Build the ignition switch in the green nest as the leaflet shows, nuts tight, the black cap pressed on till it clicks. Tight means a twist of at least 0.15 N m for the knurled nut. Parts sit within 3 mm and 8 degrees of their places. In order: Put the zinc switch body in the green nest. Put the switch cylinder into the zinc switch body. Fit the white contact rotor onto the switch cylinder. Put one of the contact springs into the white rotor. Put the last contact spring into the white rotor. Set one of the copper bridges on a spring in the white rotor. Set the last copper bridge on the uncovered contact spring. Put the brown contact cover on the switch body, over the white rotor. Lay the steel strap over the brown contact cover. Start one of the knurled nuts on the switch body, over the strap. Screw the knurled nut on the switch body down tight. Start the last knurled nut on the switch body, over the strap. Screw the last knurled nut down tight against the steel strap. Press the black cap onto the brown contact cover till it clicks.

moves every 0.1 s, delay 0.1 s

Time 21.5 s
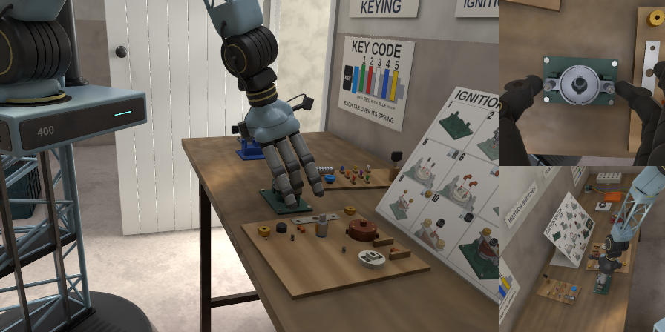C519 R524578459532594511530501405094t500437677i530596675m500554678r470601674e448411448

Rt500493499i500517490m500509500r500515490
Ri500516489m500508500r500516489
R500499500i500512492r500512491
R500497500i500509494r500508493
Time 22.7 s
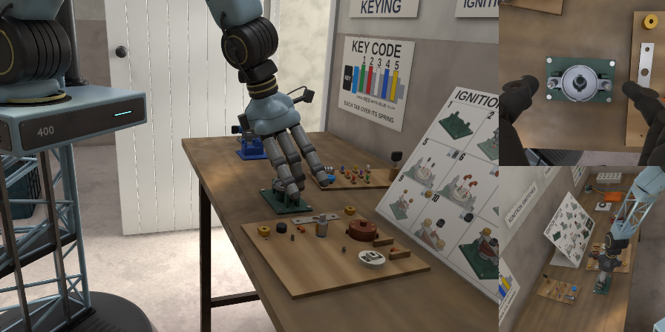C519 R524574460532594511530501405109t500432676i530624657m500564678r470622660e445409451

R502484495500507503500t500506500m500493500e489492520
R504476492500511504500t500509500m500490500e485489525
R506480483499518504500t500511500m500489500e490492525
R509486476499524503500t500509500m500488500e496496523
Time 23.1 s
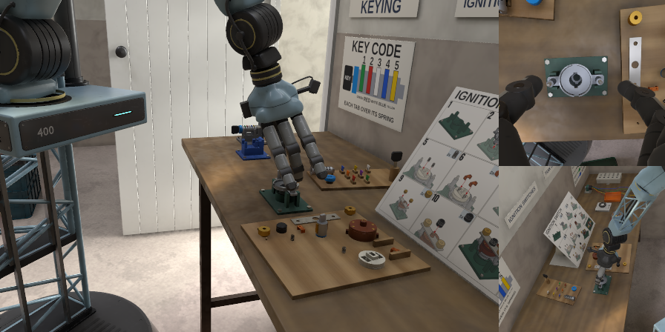C519 R525569458530595508521502402098t500437676i530624657m500558678r470621660e442406458

R511490472499527503500t500507500m500488495e501500520
R514493464501532501500t500506500m500488490e507503515
R516499457503538499500t500506500m500489485e514507510
R517505454506540502500t500508497m500490487e524512505
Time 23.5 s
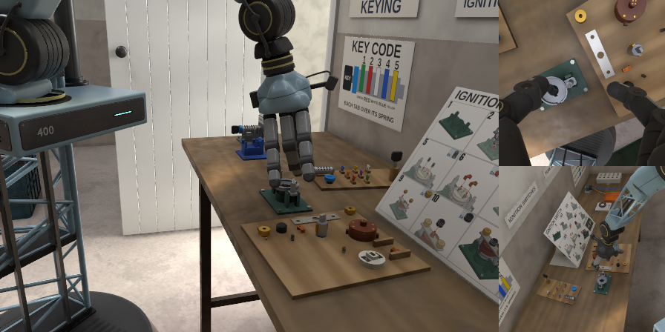C519 R530564443528596497475504403071t500446676i530625657m500541671r470621660e442406465

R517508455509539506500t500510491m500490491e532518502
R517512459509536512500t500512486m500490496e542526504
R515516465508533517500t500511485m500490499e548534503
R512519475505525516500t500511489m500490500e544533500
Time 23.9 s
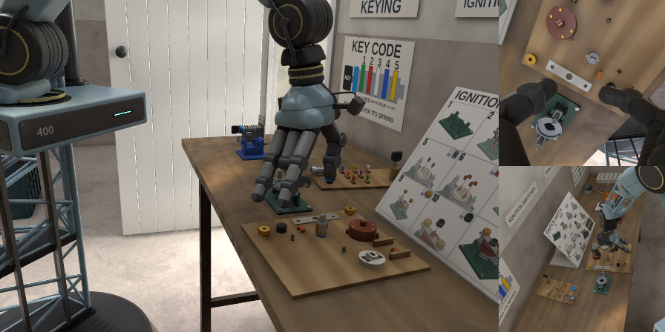C519 R535568425514599497427509432047t500459666i530625657m500529660r470621660e455413465

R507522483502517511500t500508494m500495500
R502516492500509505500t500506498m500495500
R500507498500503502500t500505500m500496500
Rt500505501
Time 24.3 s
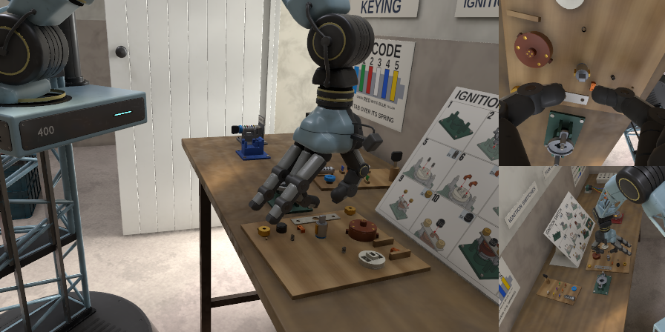C519 R538575419500600500413500451029t500469657i530625657m500521660r470621660e470425465

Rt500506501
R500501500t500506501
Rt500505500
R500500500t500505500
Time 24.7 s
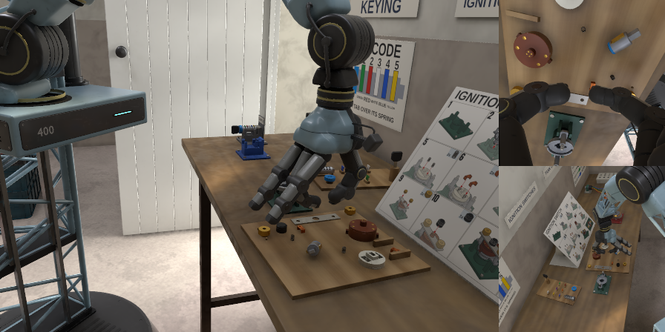C519 R538575419500600500413500450021t500474658i530625657m500518660r470621660e470425465

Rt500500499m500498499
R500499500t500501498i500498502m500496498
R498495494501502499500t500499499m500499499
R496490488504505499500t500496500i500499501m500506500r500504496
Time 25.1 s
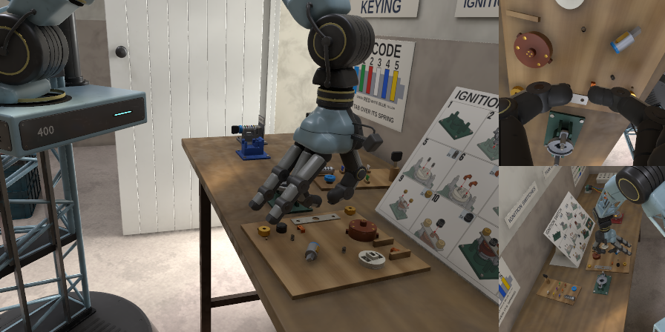C519 R538575419500600500413500450017t500477658i530624657m500517659r470621660e470425465

R495490484508509499500t500493501i500501499m500511501r500505496
R496495485510513499500m500511501
R496499485512514499500
R496499485513515500500r500501499
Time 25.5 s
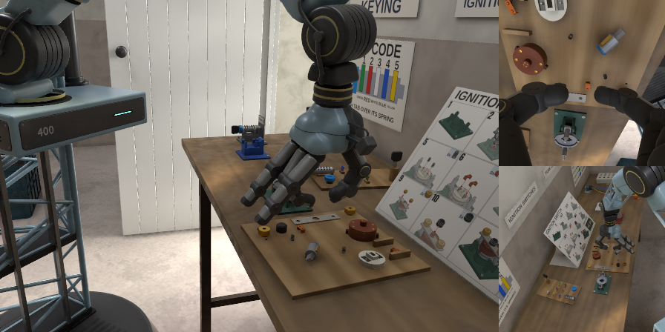C519 R536572413503599511407506464031t500471658i530624657m500526660r470625657e468424458

R496499484513515500500
R496500485513514501500t500499500
R495501485513514502500
R496503484513514502500
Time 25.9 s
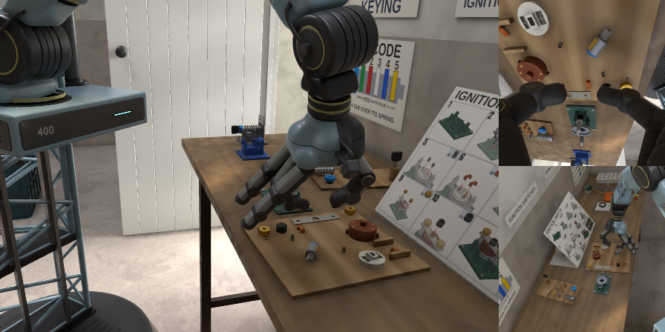C519 R534571407506596528402511486035t500470658i530625657m500528660r470625657e467426446

R496505485513514503500
R496506486514514503500
R496508488514513504500
R496510488513513504500
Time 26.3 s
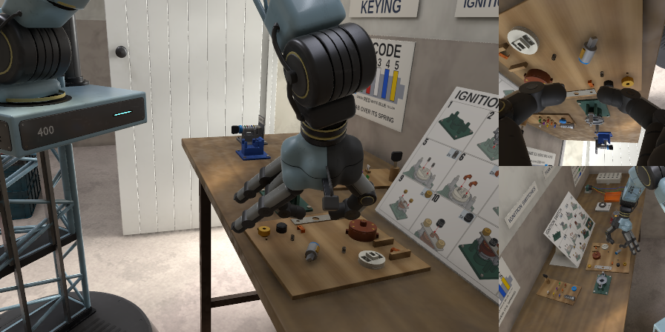C519 R532573402510590542401508506035t500470658i530625657m500528660r470625657e469431434

R497512491513513505500
R498514493514512505500
R499516495512510505500
R499518497509507504500
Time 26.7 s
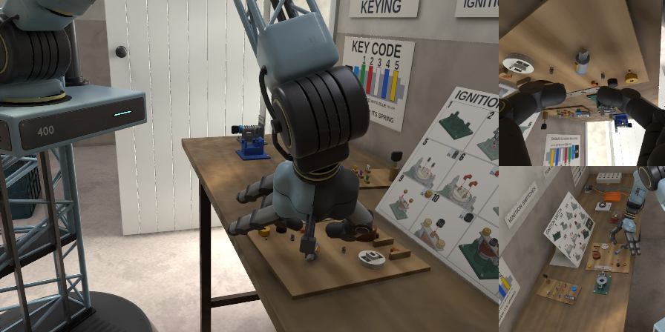C519 R531578398513581557403498525035t500470658i530625657m500528660r470625657e472440423

R499512500
hold
R500500500
R500500499500501500500
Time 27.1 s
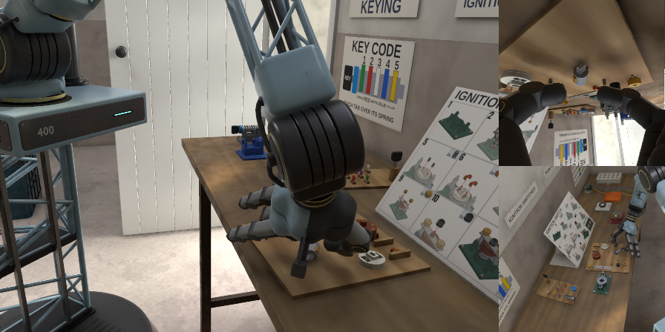C519 R530583398515577563405493531035t500470658i530625657m500528660r470625657e474446418

hold
R500500500500500500500
R500505502
R501512504
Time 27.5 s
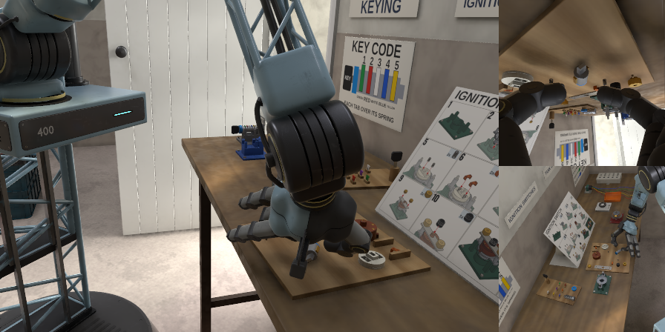C519 R530583398515576563405493531035t500470658i530625657m500528660r470625657e474446417

R501516504
R500516504
R500510503
hold
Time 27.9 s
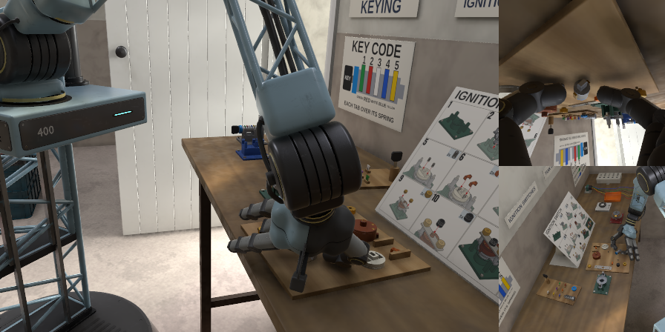C519 R531589399515576563405492531035t500470658i530625657m500528660r470625657e476449417

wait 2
Rt500501500m500499500
Rt500505500m500495500
hold
Rm500495500
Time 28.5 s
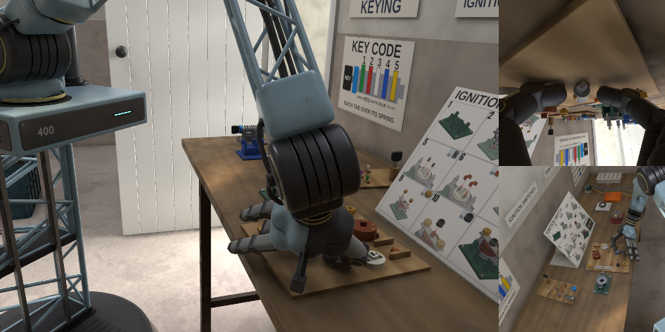C519 R531589399515576563405493531033t500471657i530625657m500527660r470625657e476449416

Rt500503500m500495500
Rm500495500
Rt500503500m500495500
Rt500503500m500495500
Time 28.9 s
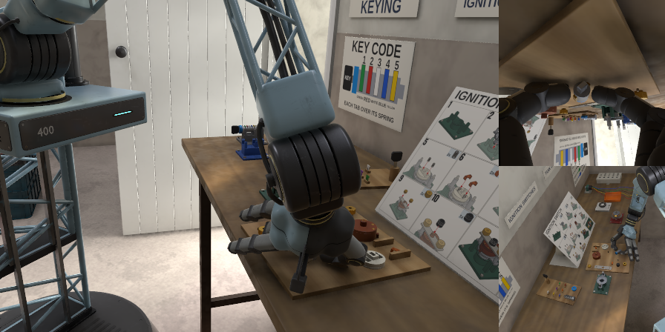C519 R531589399515576563405493531024t500475658i530625657m500522660r470625657e476449417

Rt500504500m500495500
Rt500499500m500499500
Rt500501499i500498501m500497498r500498502
Rt500502498i500495505m500494496r500494505
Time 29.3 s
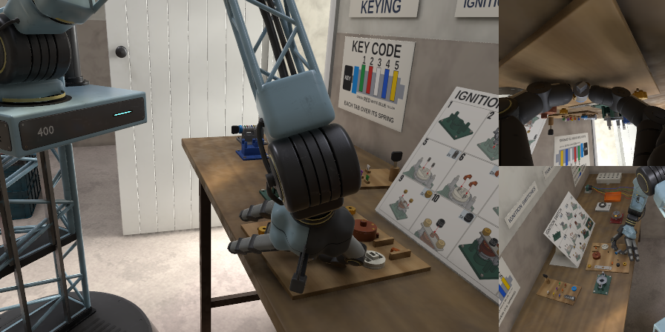C519 R531589399515576563405493531017t500477658i530625657m500518661r470625657e476449417

Rt500504498i500493506r500493506
Rt500505498i500492506m500493497r500493506
Ri500492506r500492506
Rt500504499i500492506r500492506
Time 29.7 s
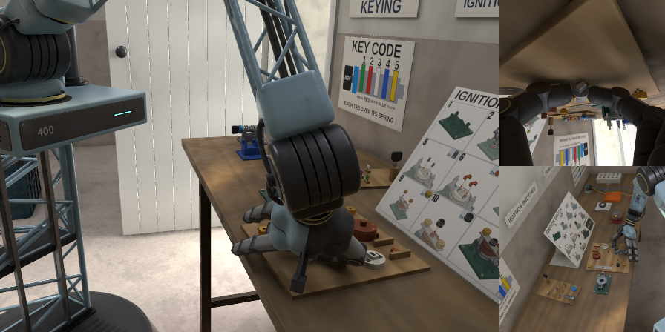C519 R531589399515576563405493531016t500477657i530618663m500516659r470619662e476449416

Ri500492505r500492506
Ri500492505r500492505
R500495500497499500500i500492505r500492505
R500490500493499500500i500492505r500496503
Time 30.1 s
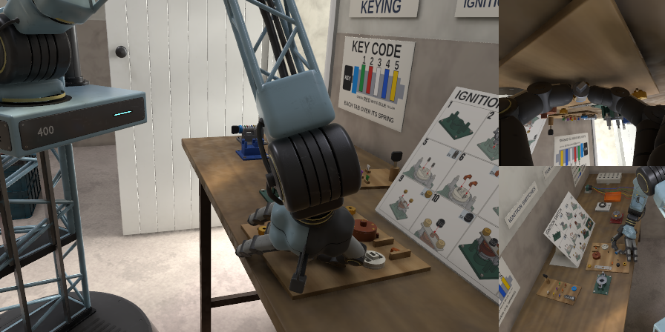C519 R531589399514576563405492531015t500478657i530612667m500516660r470610669e476449417

R500488501488499500500i500492505r500495503
R499490501484498500500i500492505r500497502
R499492501482498501500i500492504r500501499
R498493500481498502500
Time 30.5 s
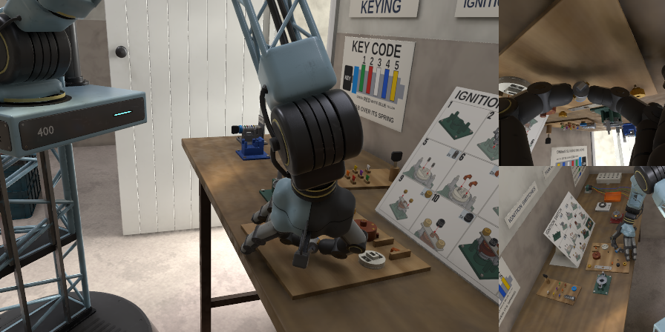C519 R531586399513584553405496531015t500478657i530604672m500516660r470604673e475441426

R498493500481498502500
R498494499481497502500i500497501
R498494499481497502500
R498495499481497503500
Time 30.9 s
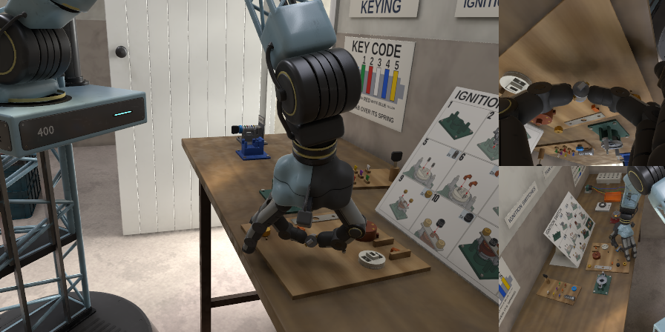C519 R530583399509596527404501528015t500478657i530597675m500516660r470602674e473433441

R497496498480498503500
R497497498480498503500
R497497498481497503500
R496497498481497503500
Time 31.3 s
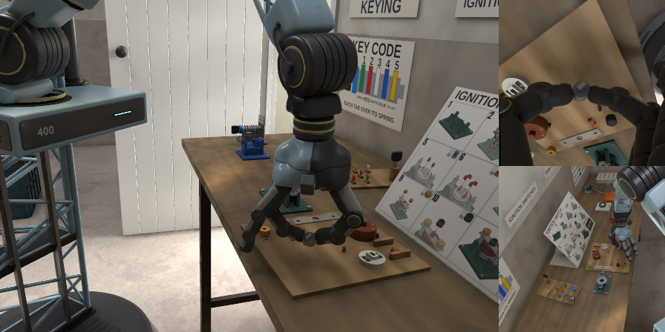C519 R529582397505600501403504524015t500478657i530595676m500516660r470602674e474430458

R496498497480498503500
R496499497480498504500
R497500497481498504500
R497501496481498504500
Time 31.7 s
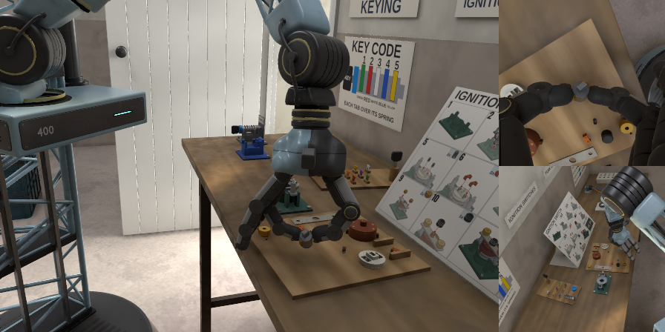C519 R527580396500597475402505519015t500478657i530595676m500516660r470602674e477433479

R497501496480498504500
R497501497480498504500
R496501497480498504500
R496502496481498504500
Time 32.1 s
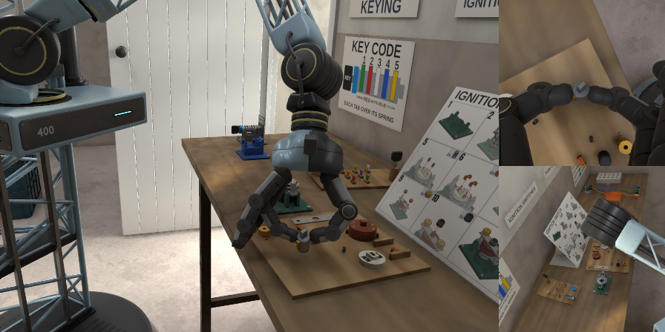C519 R526581394496588454401504515015t500478657i530595676m500516660r470602674e483446503

R497504497481498505500e506562560
R498506497481498505500e504564554
R498508498485499503500e503555539
R498510498491500502500e502541526
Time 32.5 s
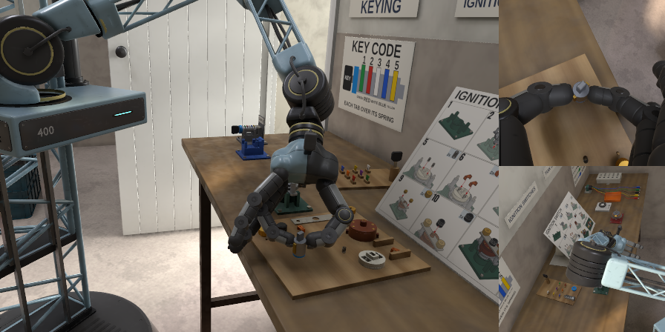C519 R524582392492571430401500511015t500478657i530595676m500516660r470602674e486469526

R498508498496500501500
hold
hold
R500500500
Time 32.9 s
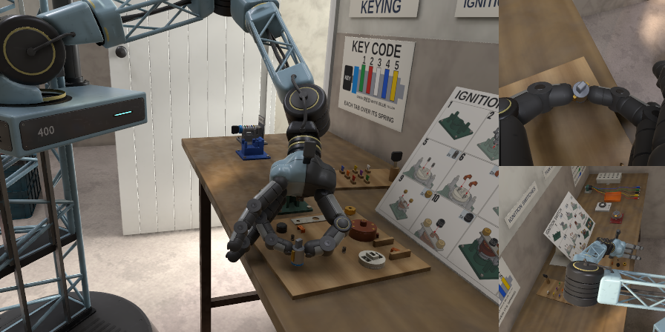C519 R524585392491565425401499511015t500478657i530595676m500516660r470602674e487480532

hold
R499501500
R497503499
R496505499e501507503
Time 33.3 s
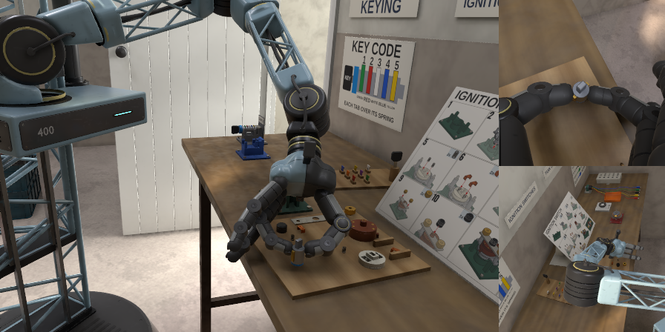C519 R524585392491565425401499511015t500478657i530595676m500516660r470602674e487480532

R497505499e501509504
R499504499e501508503
R500503499e500507503
R500502500e500507503
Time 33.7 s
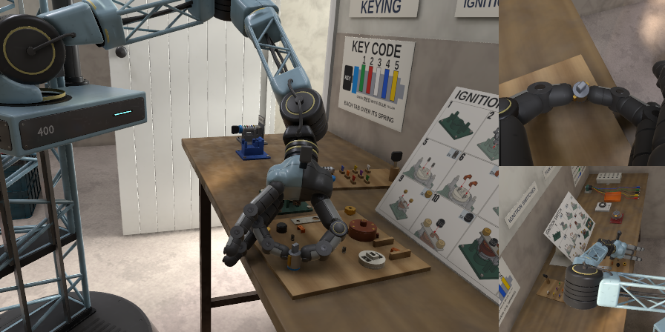C519 R523587391491565425401498511015t500478657i530595676m500516660r470602674e488483533

Re499507505
R500500500e500499499
hold
hold
